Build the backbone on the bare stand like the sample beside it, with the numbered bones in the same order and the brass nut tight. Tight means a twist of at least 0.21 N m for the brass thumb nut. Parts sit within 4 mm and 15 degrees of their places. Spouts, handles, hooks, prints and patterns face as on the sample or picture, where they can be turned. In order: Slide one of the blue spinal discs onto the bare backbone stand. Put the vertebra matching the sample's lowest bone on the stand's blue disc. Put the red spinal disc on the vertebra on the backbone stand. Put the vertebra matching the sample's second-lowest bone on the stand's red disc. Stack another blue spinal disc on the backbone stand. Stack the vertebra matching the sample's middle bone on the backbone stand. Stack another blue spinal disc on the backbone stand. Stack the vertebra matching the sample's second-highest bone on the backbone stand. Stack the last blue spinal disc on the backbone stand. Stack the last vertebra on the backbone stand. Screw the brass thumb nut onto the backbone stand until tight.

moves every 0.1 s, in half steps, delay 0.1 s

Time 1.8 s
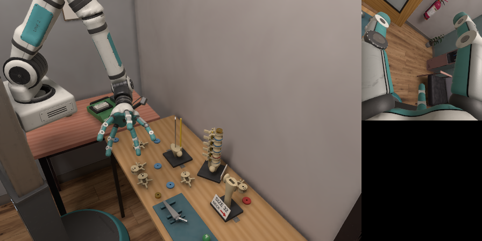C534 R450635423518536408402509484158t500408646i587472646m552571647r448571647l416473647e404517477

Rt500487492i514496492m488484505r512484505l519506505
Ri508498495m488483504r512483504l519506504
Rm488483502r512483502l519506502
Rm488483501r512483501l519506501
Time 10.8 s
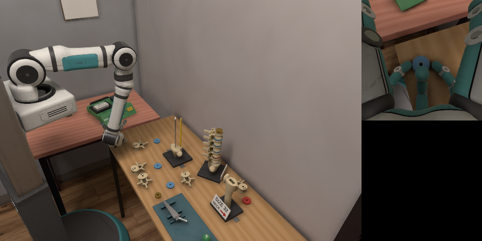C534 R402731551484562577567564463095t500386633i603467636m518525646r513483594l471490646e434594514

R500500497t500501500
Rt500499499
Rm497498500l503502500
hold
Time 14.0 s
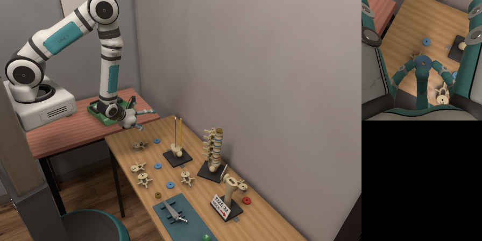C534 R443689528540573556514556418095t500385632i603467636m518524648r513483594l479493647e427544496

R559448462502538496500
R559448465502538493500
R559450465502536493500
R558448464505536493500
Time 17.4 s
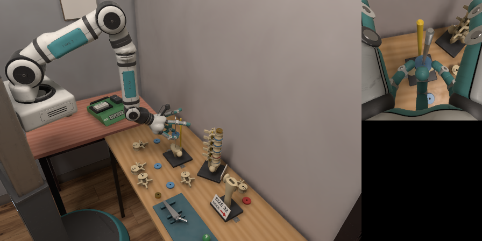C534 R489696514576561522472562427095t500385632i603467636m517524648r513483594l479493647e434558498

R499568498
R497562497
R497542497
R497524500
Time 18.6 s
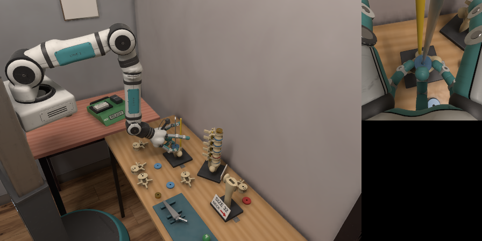C534 R489712514576561522472562427096t500385632i603467636m520524647r513483594l477492646e438572499

Rt500502501m502503499l496502499
Rt500501500m503504500l496503499
Rm504506501l496502499
Rt500499499m504506502l495502500
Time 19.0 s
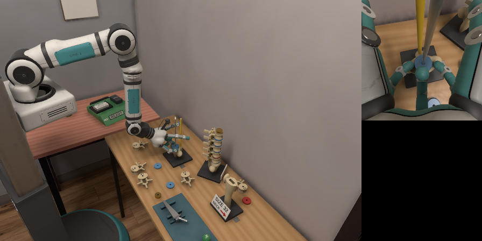C534 R489712514576561523472562427097t500386633i603467636m522527646r513483594l476492644e438572499

Rl494501501
Rl493499502
Rl493498502
Rt500499500l493497503
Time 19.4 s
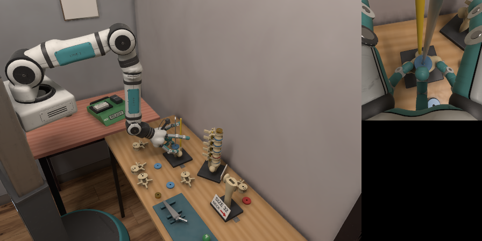C534 R489712514576561523472562427102t500385632i603467636m525532648r513483594l474493643e438572499

Rl494497502
R496498498t500503502l485493503
R482494494t500505503l486494502
R463488489498500501500t500504502m500501499l492497500
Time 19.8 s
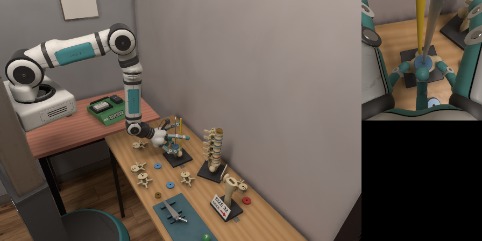C534 R488713514576561523472562427102t500385633i603467636m526532648r513483594l465488647e438572499

R439480488498502504500t500500499m500502499l500501499
R418476494499504508500t500498499l503502499
R406486514498508514500m500502499
R401502534497512518500
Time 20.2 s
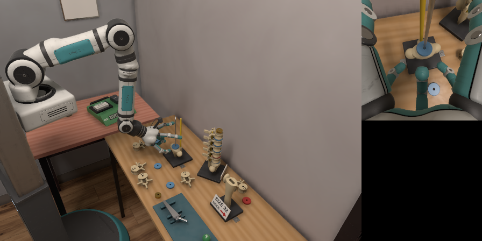C534 R476709512574564521468561427101t500388634i603467636m525534647r513483594l458486647e436568502

R400512548497514515500
R399512550498514510500
R398514549500514503500
R400514548502514499500
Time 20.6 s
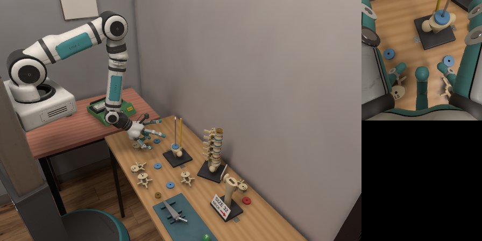C534 R455711521568572513456555429102t500387634i603467636m525535647r513483594l459487647e425566522

R403516545502512493500
R413516542504510486500
R441526529503508487500
R479536515502504493500
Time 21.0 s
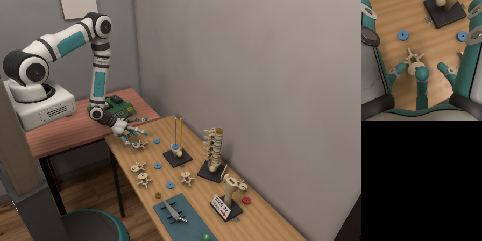C534 R435714531573568508452559435102t500387634i603467636m525535647r513483594l459487647e402573546

R501530504
R504514499500500500500
hold
hold
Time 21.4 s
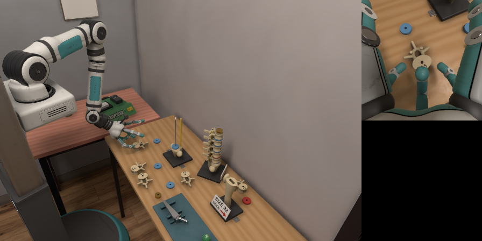C534 R432720533575565507453561436102t500387634i603467636m525535647r513483594l459487647e396581551

hold
hold
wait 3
R502498496
hold
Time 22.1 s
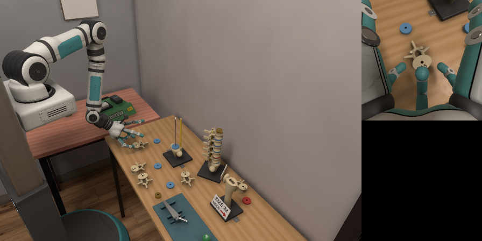C534 R432720534575565507453561436102t500387634i603467636m525535647r513483594l459487647e396580551

hold
hold
R502508499
R504516499
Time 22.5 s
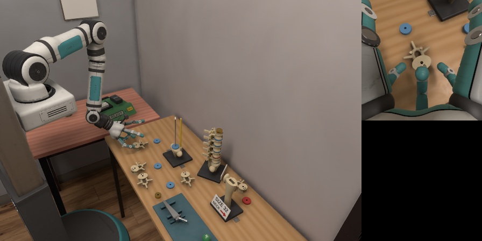C534 R432720533575565507453561436102t500387634i603467636m525535647r513483594l459487647e396580551

R506522498
R506524498
R506524498501500502500
R506522498
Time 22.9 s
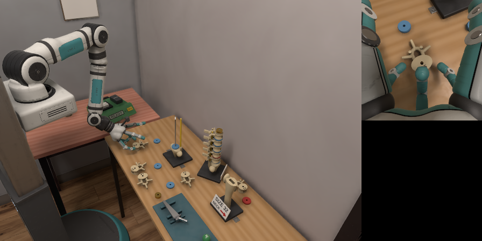C534 R433725533575565507453561436102t500387634i603467636m525535647r513483594l459487647e398585551

R503518497
R500512497
R502504499
hold
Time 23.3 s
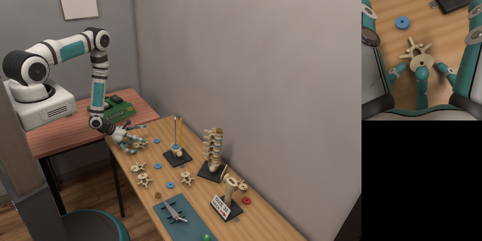C534 R434729534575566507453561436102t500387634i603467636m525535647r513483594l459487647e399589550

hold
hold
Rm495494502l508503502
hold
Rm495493502l508502502
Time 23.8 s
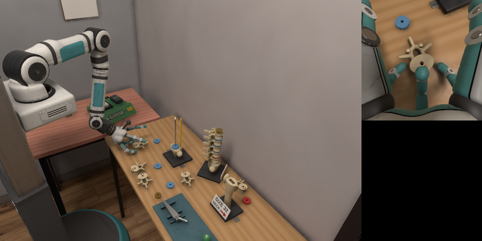C534 R434729534575566507453561436102t500387634i603467636m525534647r513483594l460487647e399589550

Rm495493501l508502501
Rm495493501l508502501
Rm495493501l508503501
Rm495493501l508503501
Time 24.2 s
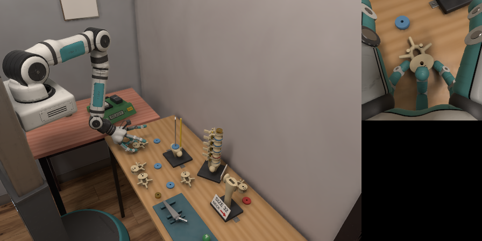C534 R434729534575566507453561436095t500387634i603467636m519526650r513483594l469490650e399589550

hold
R500500497m494494500l507505500
Rm493495500l507506500
Rm491496500l506508500
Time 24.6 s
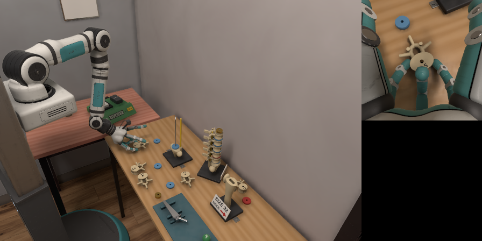C534 R434729534575566507453561436094t500387634i603467636m519523652r513483594l472489652e399589550

Rm488495499l507510499
R500498497m487495497l509511497
R500490497
R502478499
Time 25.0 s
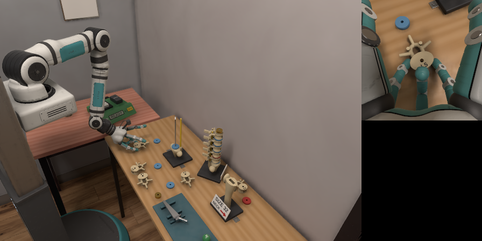C534 R434729533575566507453561436093t500387634i603467636m519523655r513483594l472490654e399589550

R510448497501500502500
R522422495499500506500
R539412494499500508500
R553410493499502511500
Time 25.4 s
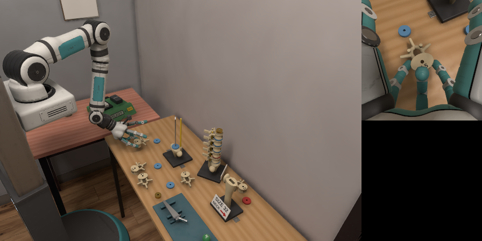C534 R437716533573568507451559436095t500387634i603467636m517527655r513483594l470494654e404571544

R559412491499500508500
R559412491499500506500
R561414489501500504500
R562414491501498502500
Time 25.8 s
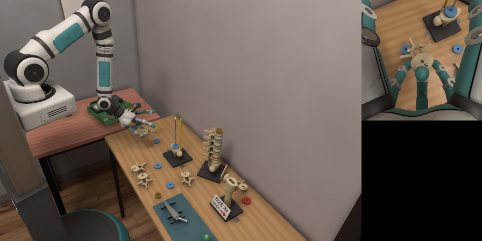C534 R448700532569572506448556436095t500387634i603467636m517527655r513483594l470494654e409554533

R561414489
R561414489500498497500
R561414489501500492500
R561416489501500489500
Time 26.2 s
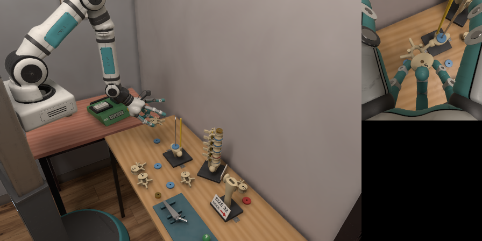C534 R461682530569572508448556435095t500387634i603467636m517527655r513483594l470494654e409536517

R561418487503498487500
R560420482502498486500
R551438477500500487500
R538462474501500492500
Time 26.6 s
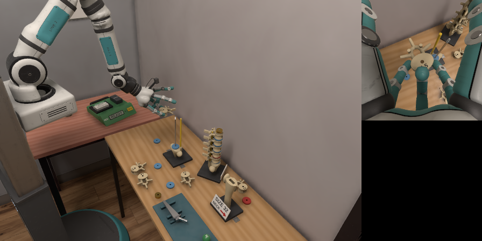C534 R475664528575566509454561435095t500387634i603467636m517527655r513483594l470494654e405525506

R522482482
hold
hold
hold
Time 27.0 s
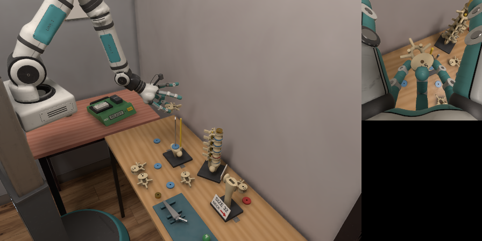C534 R480659524577563509456563436095t500387634i603467636m517527655r513483594l470494654e404523501

hold
hold
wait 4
R509498485500502497500
R517496471
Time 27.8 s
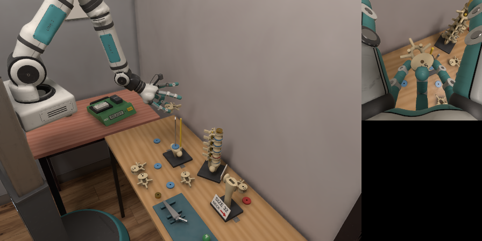C534 R480659524577563509456563436095t500387634i603467636m517527655r513483594l470494654e404523502

R525496461500504497500
R527496460500504497500
R524498466500504497500
R517500473500502497500
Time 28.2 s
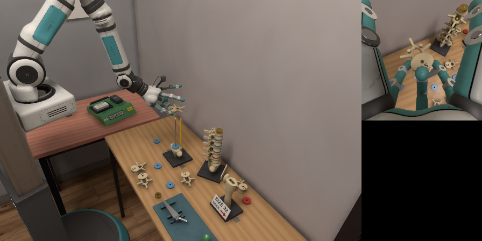C534 R485659518579561507456564437095t500387634i603467636m517527655r513483594l470494654e407524498

R509504485500502497500
R504508492
R500512497
R499516498
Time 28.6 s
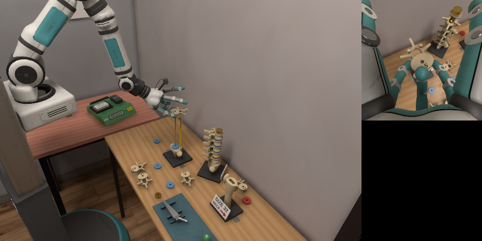C534 R488660514580560506456565438095t500387634i603467636m517527655r513483594l470494654e410525497

R497522500
R499534498
R499552498
R499564498
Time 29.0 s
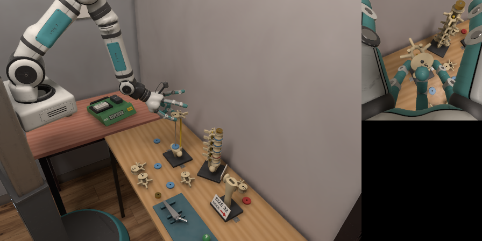C534 R488665514580560506456565438095t500387634i603467636m517527655r513483594l470494654e414529499

R499570498
R497570497
R497570497
R499570498
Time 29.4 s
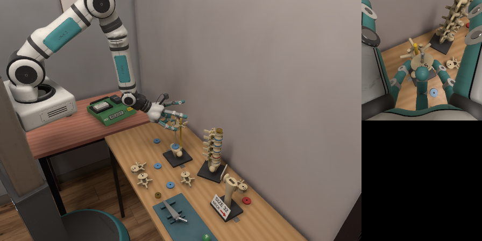C534 R488680514580560506456565438095t500387634i603467636m517527655r513483594l470494654e423542503

R497572500
R497570500
R497568497
R497560497
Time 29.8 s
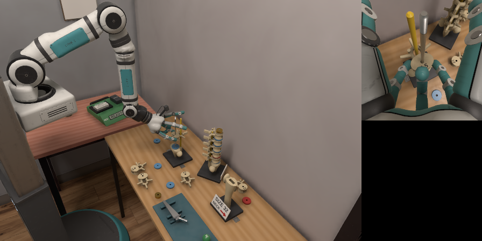C534 R488696514580560506456565438095t500387634i603467636m517527655r513483594l470494654e430557506

R497542497
R499522498
R499508498
hold
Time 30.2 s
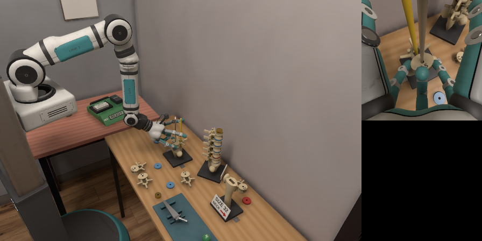C534 R488706514580560506456565438095t500387634i603467636m517527655r513483594l470494654e434566508

hold
Rm504505499l493497499
Rm506506499l493495499
Rm507505499l493493499
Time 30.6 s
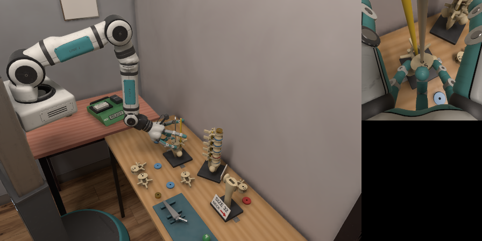C534 R488706514580560506456565438096t500387634i603467636m518528654r513483594l468493654e434567508

Rm507505499l493495499
Rm506506498l492497498
Rm505507498l492498498
Rm504507498l492498498
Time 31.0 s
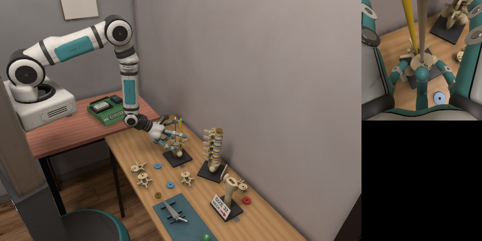C534 R488706514580560506456565438102t500387634i603467636m526534653r513483594l460487652e434567508

Rm502504498l496499498
Rm500501497l499500497
Rm499499497l502500497
Rm498497497l503501497
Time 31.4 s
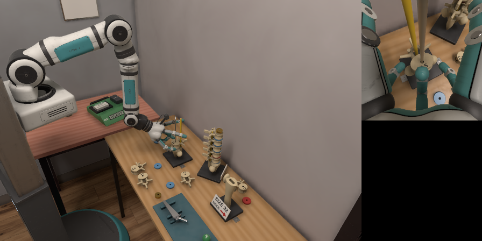C534 R488706514580560506456565438105t500387634i603467636m528538650r513483594l456486649e434567508

Rm498497498l503501498
R496498498
R483496498
R468492495
R450478492
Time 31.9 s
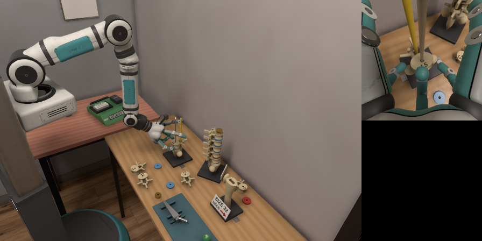C534 R487706514580560506456565438103t500387634i603467636m526536647r513483594l459487647e433566508

R440460489500498503500
R455436482498496514500
R481418477499494521500
R497408471499494521500
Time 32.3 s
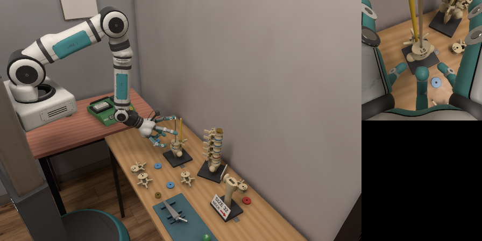C534 R476698512577564507454562437103t500387634i603467636m526535647r513483594l459487647e430556508

R502408468498496517500
R510414456499498511500
R518424442501502507500
R522434428501504504500
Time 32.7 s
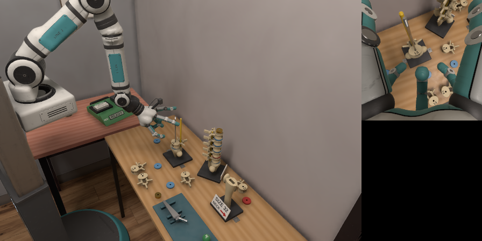C534 R476679505568573509449556434103t500387634i603467636m526535647r513483594l459487647e419533494

R522442426500506503500
R517450435498506501500
R509460451
R503476472
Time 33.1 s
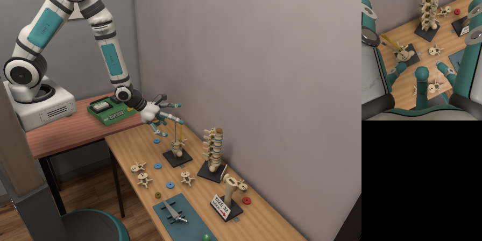C534 R481667490567574507445555436103t500387634i603467636m526535647r513483594l459487647e411522481

hold
hold
R500500500
hold
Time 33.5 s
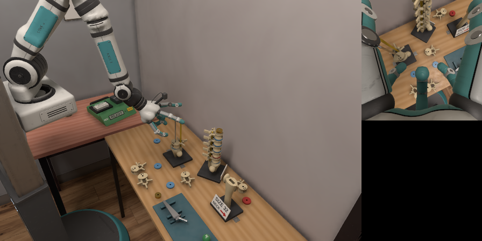C534 R481664486567574506445554436103t500387634i603467636m526535647r513483594l459487647e408520479

hold
hold
B499497500
B498491500
R500498497500502500500 B496484500
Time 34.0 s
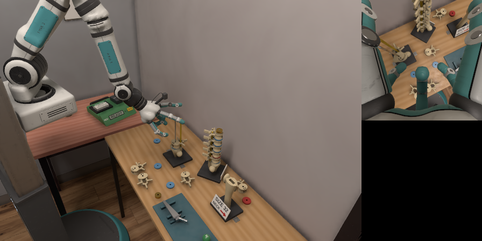C534 R481664486567574506445554436103t500387634i603467636m526535647r513483594l459487647e409520478

B494478500
B493472500
B492466500
B490460500
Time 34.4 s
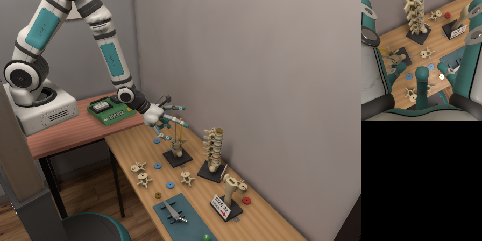C534 R486664479567574505445554437103t500387634i603467636m526535647r513483594l459487647e414520471

R500500497 B489456500
B488452500
B487448500
B486445500
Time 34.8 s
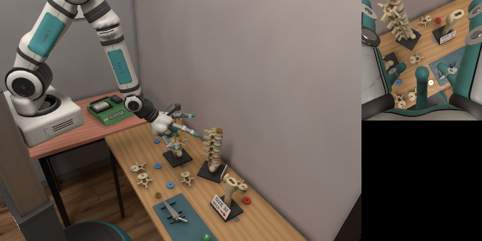C534 R496664462567574505445554437103t500387634i603467636m526535647r513483594l459487647e424520455

B486442500
B486441500
B485440501
B485440501
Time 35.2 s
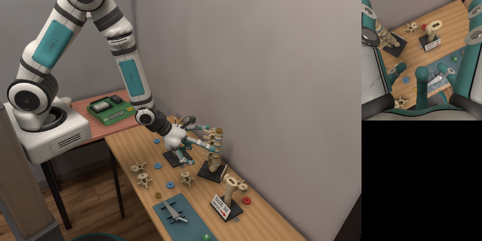C534 R510664441567574505445554437103t500387634i603467636m526535647r513483594l459487647e437520433

B485439500
B485441499
B486443500
B487445500
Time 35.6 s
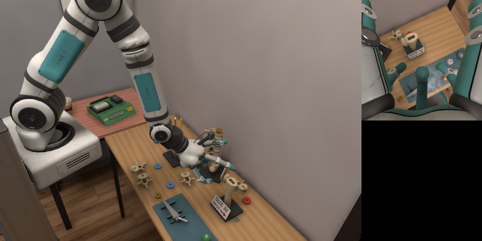C534 R524664418567574505445554437103t500387634i603467636m526535647r513483594l459487647e451520411

B487448500
B488452500
B489457500
B490461500
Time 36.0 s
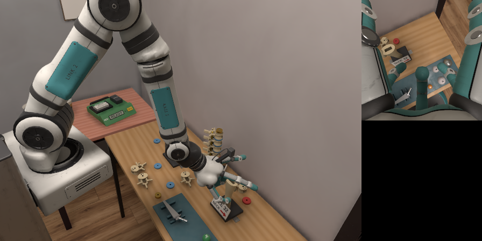C534 R537664398567574506445554437103t500387634i603467636m526535647r513483594l459487647e464520391

B492467500
B493473501
B495479500
B496485500
